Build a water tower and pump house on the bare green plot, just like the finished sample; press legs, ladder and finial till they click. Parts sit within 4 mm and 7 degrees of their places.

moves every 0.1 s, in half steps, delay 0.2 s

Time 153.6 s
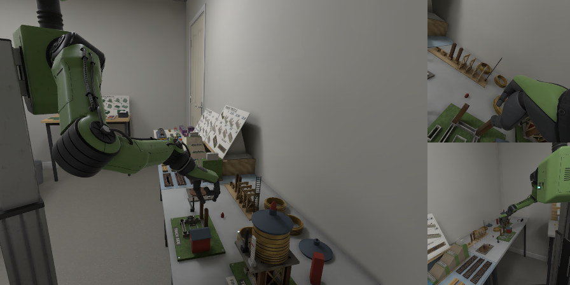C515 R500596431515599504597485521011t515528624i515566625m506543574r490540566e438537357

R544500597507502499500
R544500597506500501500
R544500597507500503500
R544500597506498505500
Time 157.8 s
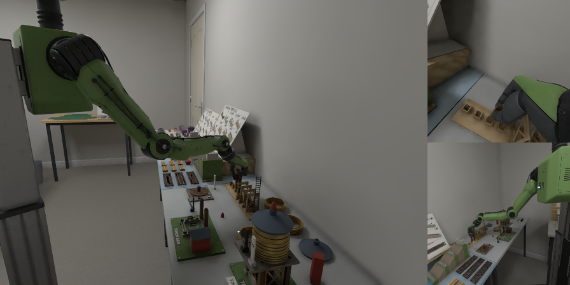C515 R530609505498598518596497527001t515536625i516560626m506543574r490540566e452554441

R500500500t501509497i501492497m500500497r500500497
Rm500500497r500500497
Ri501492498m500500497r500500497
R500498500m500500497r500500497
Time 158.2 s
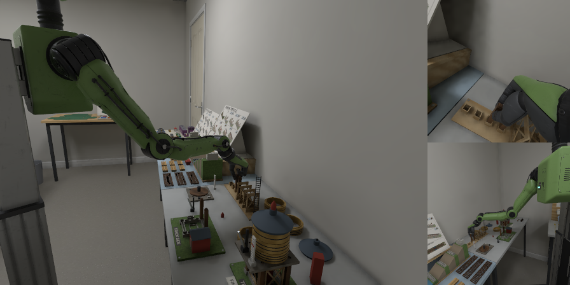C515 R530609505498598518596497527000t515537624i516559625m507544570r490540562e452554441

R500486500
R500474500m500500497r500501497
R500468500
R498468499501500498500m500500497
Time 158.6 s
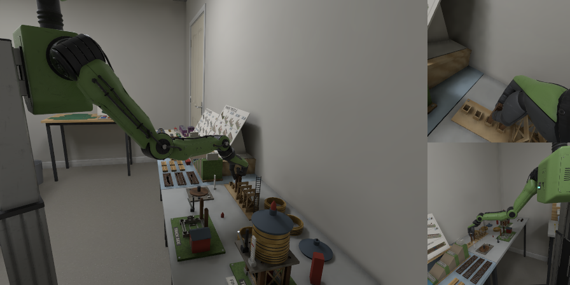C515 R530606505498598518596497527000t515537624i516559625m507544567r490541558e452554441

R495472496m500501498r500501499
R489478491
R480482477500502500500
R467488461499502497500m500501499r500501499
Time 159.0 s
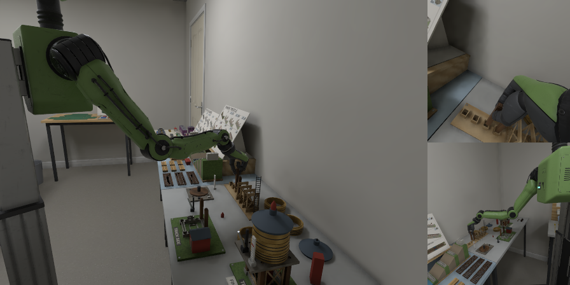C515 R530601504499598518596496526000t515537624i516559625m507544564r490542556e451556439

R456490438500504496500
R451492420499504493500
R451494410498504490500
R456496403498504490500
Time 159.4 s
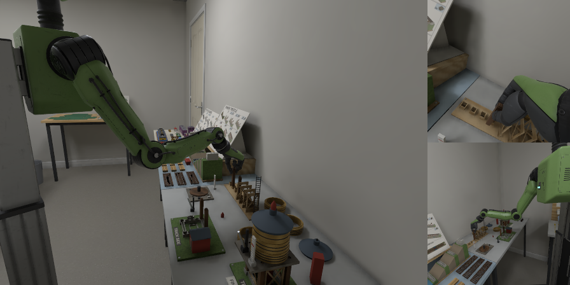C515 R523598494502598518597494524001t515537624i516559625m507546563r490543555e443563425

R457498401497506492500
R457498401495504491500
R454496402494502493500
R455496402494502495500
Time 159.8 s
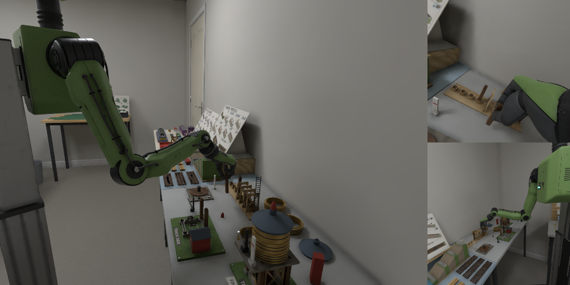C515 R513597473510598516597487521001t515537624i516559625m507546563r490543555e436565401

R455496400493502497500
R456496403495502498500
R456498414494500499500
R455500425494500504500
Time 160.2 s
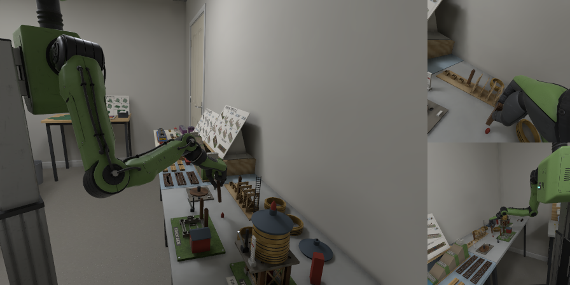C515 R504596451514598511597484520001t515537624i516559625m507546563r490543555e432555375

R454504442496498505500
R455506460497498507500
R450510475500496509500
R442514487504496511500
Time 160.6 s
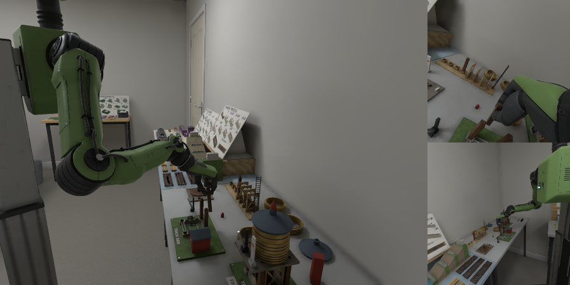C515 R494596436511599508597487522001t515537624i516559625m507546563r490543555e433542359

R433518498509496513500
R429522507511494514500
R439518509510494511500
R454514505509496509500
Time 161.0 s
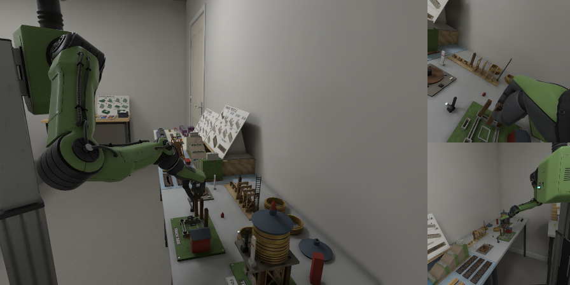C515 R482599435504599513597493524001t515537624i516559625m507546563r490543555e427539354

R475508502
R491504500
hold
hold
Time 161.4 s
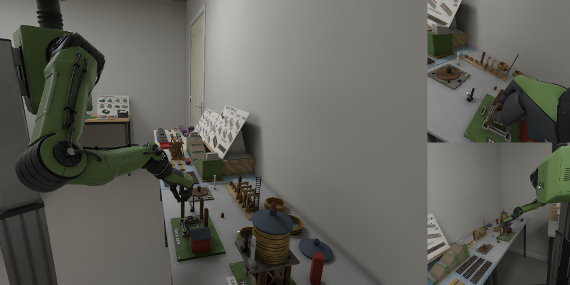C515 R474602436499598518596496526001t515537624i516559625m507546563r490543555e423540353

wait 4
R498500499
hold
hold
hold
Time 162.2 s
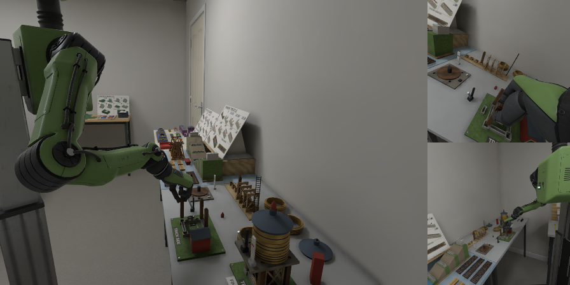C515 R474602436498598518596497526001t515537624i516559625m507546563r490543555e423539353

R502508501500498500500
R503516503501496498500
R503516503
R502514501
R500512500
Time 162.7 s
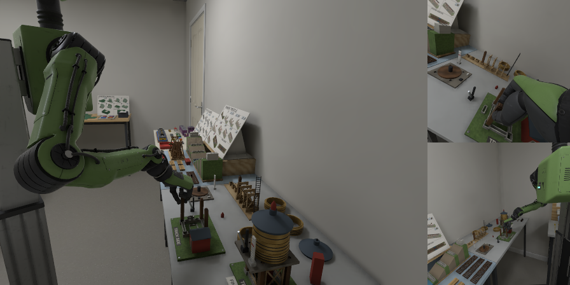C515 R474604436499598518596496528001t515537624i516559625m507546563r490543555e421541354

R500510500
R500510500
R500510500
R499510502
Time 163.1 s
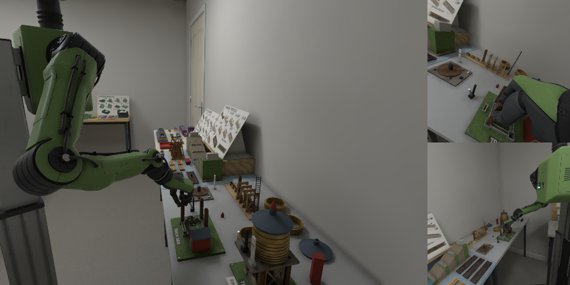C515 R474607436499598518596496528001t515537624i516559625m507546563r490543555e419543355

R500510500500498500500
R500508500
R501504498500500500500t500508498i501491497
hold
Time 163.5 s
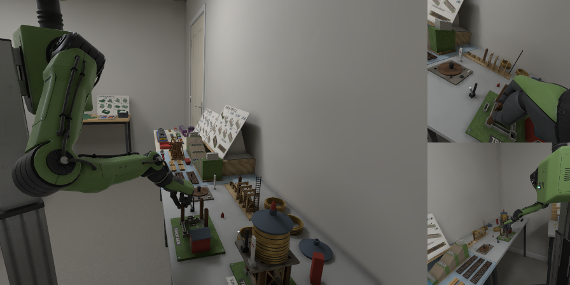C515 R474608436499598519596496529000t515537624i516559625m507546563r490543555e418544356

hold
Rt500506498i501493498
R498504499t500502499i500498499
Rt500499500i500501500
Rt500498500i500502500
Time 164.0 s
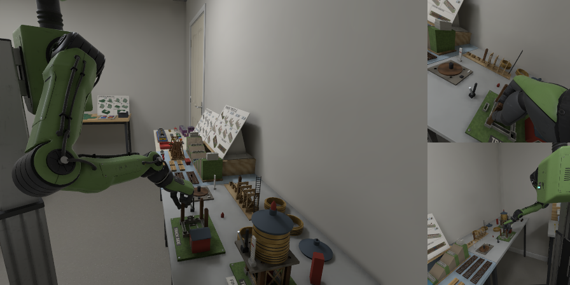C515 R474608436499598519596496528001t515536624i516559625m507546563r490543555e418544355

Rt500497500i499503500
Rt500496500i499504500
Rt500495500i499504500m500498504r500498505
Rt500496500m500499504r500499506
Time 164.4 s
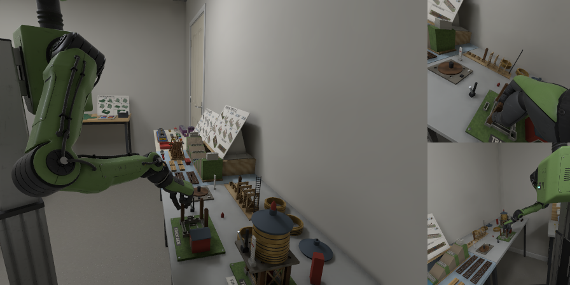C515 R474609436498598519596496528005t515533624i515562625m507546563r490543555e418544356

Ri500501500m500500505r500500506
Rm500500503r500499505
R500498500r500499504
R500486500m499498504r500499503
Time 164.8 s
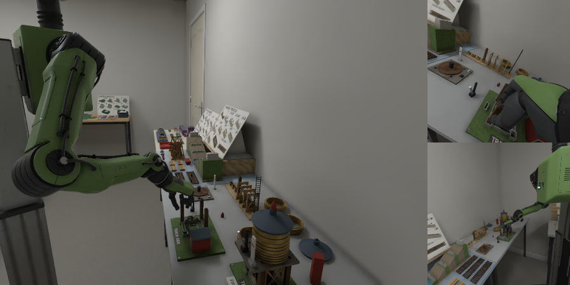C515 R474609436498598519596496528011t515529624i515565625m507544568r490541563e418544356

R500474500
R500468500m500499503
R499466502m500500502
R499462502498500499500m500501502
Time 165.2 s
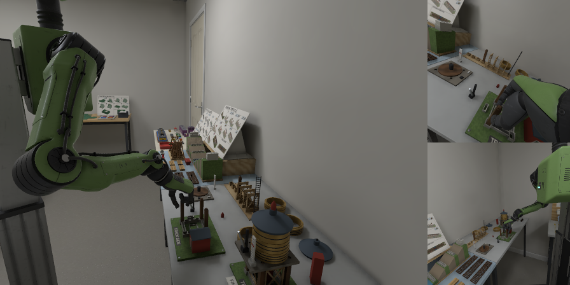C515 R474604436499598519596496528010t515529624i515565625m506542572r490540566e421541353

R499462502497498497500
R506470505
R514478513500502496500m500501501
R530488527502504492500
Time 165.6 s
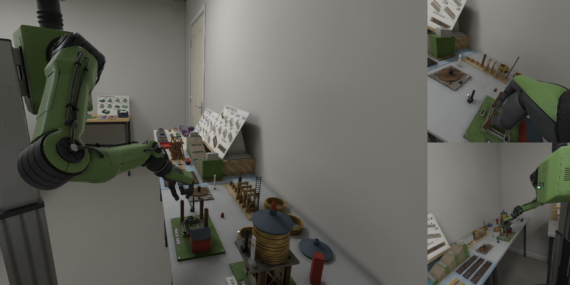C515 R474597436500598518595495529010t515529624i515565625m506543574r490540566e427536351

R544496542502506490500
R560500561502508490500
R574502573502510492500
R580502580501508494500
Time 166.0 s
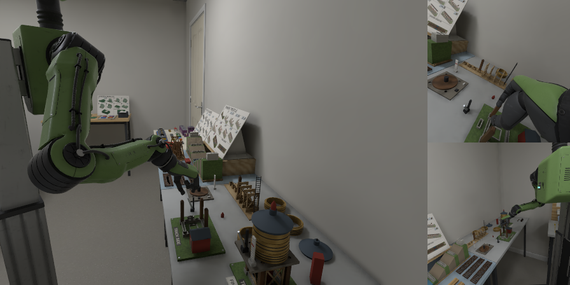C515 R482595443506598519596489526011t515529624i515565625m506544574r490540566e425548362

R582500581499504497500
R582500581498502499500
R582500581497502501500
R580500580497500503500
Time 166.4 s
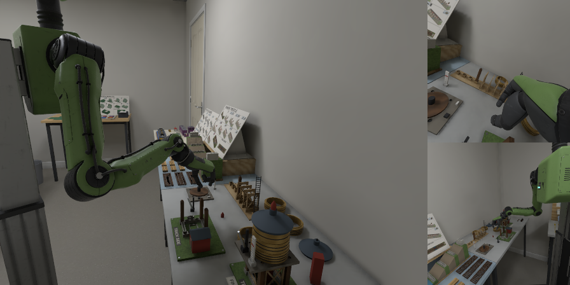C515 R501596462510598518597486521011t515529624i515565625m506544574r490540566e429563388

R582500581496500505500
R582500581498498505500
R581498579498496505500
R574502573498496505500
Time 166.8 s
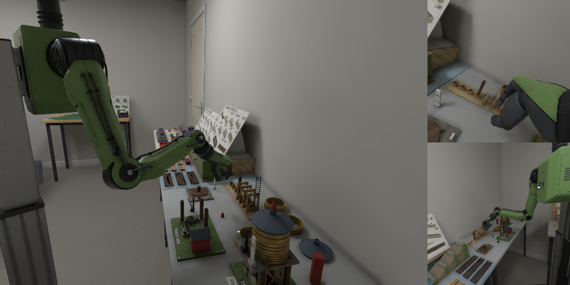C515 R515597478507599515597490521011t515529624i515565625m506544574r490540566e440564414

R567506566498496505500
R547510550498496504500
R532512532499498502500
R514508513
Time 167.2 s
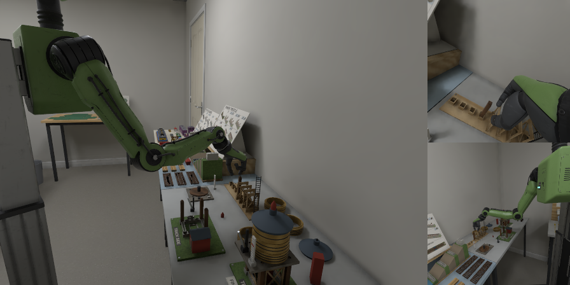C515 R531598494502599513597495525011t515529624i515565625m506544574r490540566e451557432

R505502502500500500500
hold
hold
R501514498502502501500t500497500i500502500
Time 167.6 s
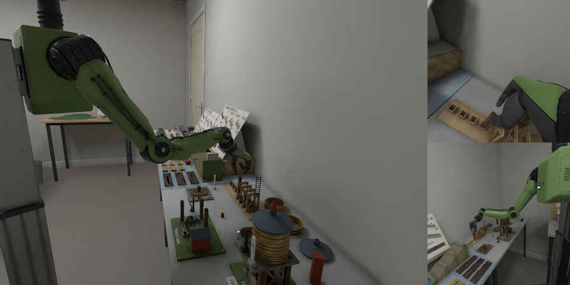C515 R533599496501599513597496526011t515529624i515565625m506544574r490540566e453556435

R501530498
R499536497i500502500
R498532499
R500528500
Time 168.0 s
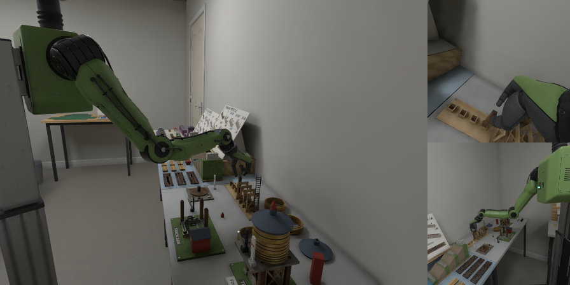C515 R533603496500599514597496525014t515526624i515567625m506544574r490540566e452556435

R500524500502500501500
hold
R500504500
R500500500
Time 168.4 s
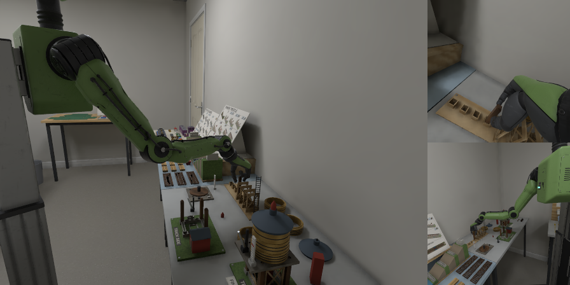C515 R533609496500599514597496525015t515526624i515568625m506544574r490540566e452556436

hold
Rt501505500i500496500
Rt500506500i500495500
Ri500495500
Rt500504500i500495500
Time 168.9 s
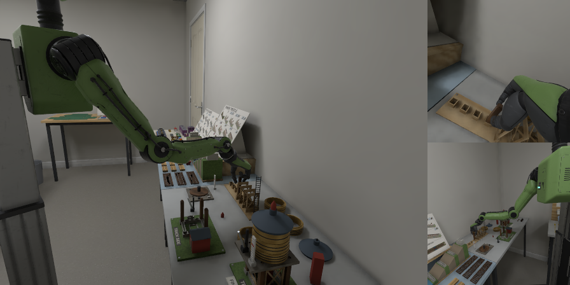C515 R533609496500599515597496525009t515530624i515565626m506544574r490540566e452556436

Rt500504500i500495500
Rt500504500i500495500
Rt500505500i501494500
Rt500502499i500497499
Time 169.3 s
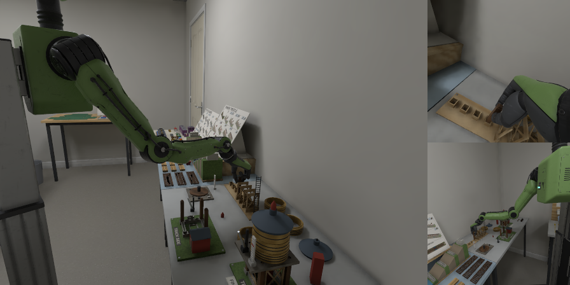C515 R533609496500599515597496525002t515534625i516559626m506544574r490540566e452556436

Rt500506497i501493497m500500498r500500499
Rt501509497i502491497m500500497r500500497
Ri501492497m500500497
Rm500500497r500500497
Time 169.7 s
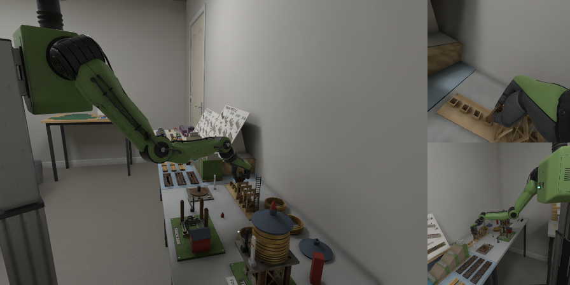C515 R533609496500599515597496525001t515535624i516557625m506544573r490540564e452556436

Rm500500497r500500497
Rm500500497
Rm500500497r500500497
R500498500
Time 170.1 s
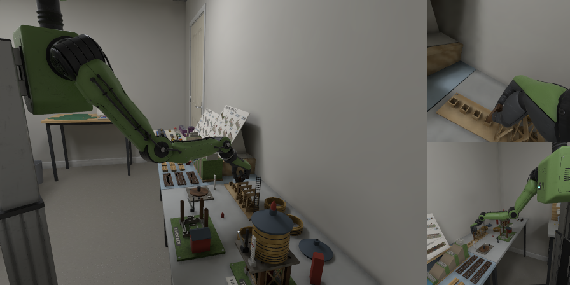C515 R533609496500599514597496525001t515535624i516557625m506544569r490540560e452556436

R500486500m500500497r500501497
R500474500498500499500
R500468500m500500497
R498468499m500500497r500501499
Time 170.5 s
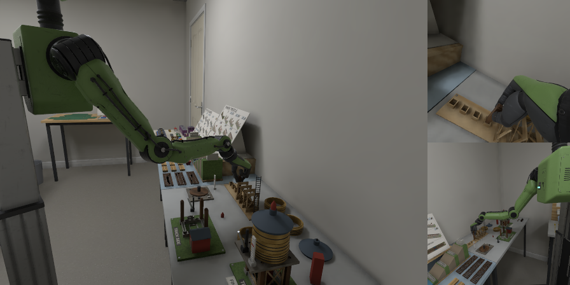C515 R533605496500599514597496525001t515535624i516557625m507544565r490541557e452556435

R493472497
R485480493500502500500
R473488481502504501500
R461494469502506501500
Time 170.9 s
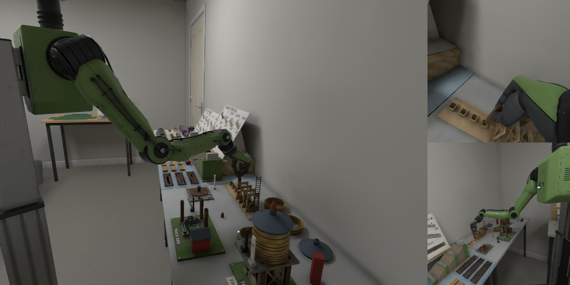C515 R531600495501599514597496524001t515535624i516557625m507544563r490542556e451557434

R460500458502506501500
R464500448500508500500
R475500434497508497500
R485498418497508492500
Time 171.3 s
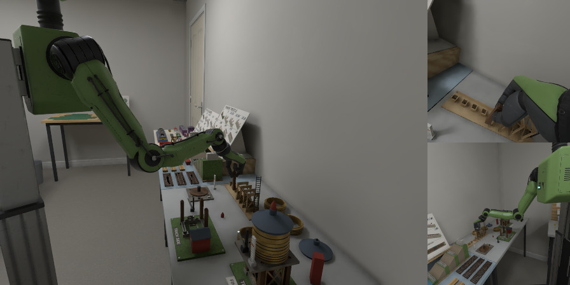C515 R524600487501599515598496519001t515535624i516557625m507544563r490542556e445562424

R489496403496510489500
R494496394497510488500
R494496392495508487500
R496498393494508489500
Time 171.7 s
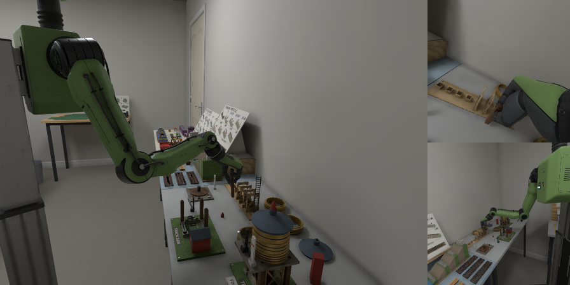C515 R522599467510599512599489513001t515535624i516557625m507544563r490542556e442563404

R497498400493508490500
R499498411494506493500
R498498431496504494500
R500498452495502496500
